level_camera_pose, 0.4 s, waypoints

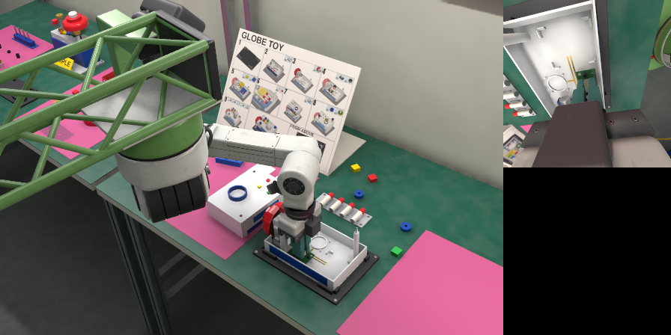R 29 1022 927, 0 100 0, -67 0 -74, 9. Base. Camera 1068, -5 64 77, 100 8 0
R507755482500600500433500426009 B500500500

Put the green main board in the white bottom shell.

R507757482500600500433500426007
